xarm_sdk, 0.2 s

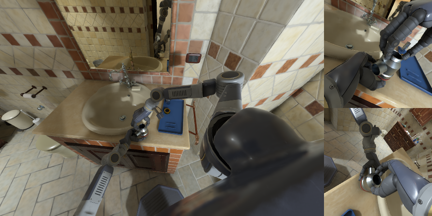R 455 -149 115, 1 0 -100, 25 97 0, 44, tips 15 17 125, 24 76 125, 6 76 125, -10 40 66, -21 39 59. L 459 -136 28, -11 -86 -50, -99 13 0, 33, tips 15 -13 124, 15 -78 125, 7 -45 63, -10 -43 56, -22 -42 51. Base. Head -35 48. Camera 98 -47 672, 55 -38 -75, -57 -82 0
right.set_servo_cartesian([455.5, -149.0, 114.9, 179.8, 0.7, 165.7])
right.set_gripper_position(391)
right.move_thumb(15.0, 16.9, 124.5)
right.move_index(23.8, 76.1, 125.4)
right.move_middle(5.9, 76.1, 125.5)
right.move_ring(-9.7, 40.1, 65.9)
right.move_little(-21.1, 38.7, 59.1)
left.set_servo_cartesian([458.6, -136.0, 27.8, 180.0, -59.9, -97.3])
left.set_gripper_position(291)
left.move_thumb(14.8, -13.3, 124.3)
left.move_index(14.9, -77.6, 125.2)
left.move_middle(6.6, -44.7, 63.0)
left.move_ring(-10.1, -43.4, 55.8)
left.move_little(-22.0, -41.8, 51.1)
base.move(0.0, 0.0, 0.0)
head.move(-34.6, 48.1)

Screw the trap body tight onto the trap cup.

right.set_servo_cartesian([454.8, -148.9, 115.2, 180.2, 0.4, 188.7])
right.set_gripper_position(393)
right.move_thumb(14.9, 16.2, 124.5)
right.move_index(23.8, 76.2, 125.4)
right.move_middle(5.8, 76.8, 125.5)
right.move_ring(-9.8, 40.0, 66.0)
right.move_little(-20.7, 38.9, 58.3)
left.set_servo_cartesian([458.6, -135.6, 28.0, 179.8, -59.9, -97.2])
left.set_gripper_position(156)
left.move_thumb(17.9, -45.7, 116.4)
left.move_index(19.2, -46.2, 116.1)
left.move_middle(6.6, -44.8, 63.0)
left.move_ring(-10.2, -43.7, 55.6)
left.move_little(-21.6, -41.9, 51.2)
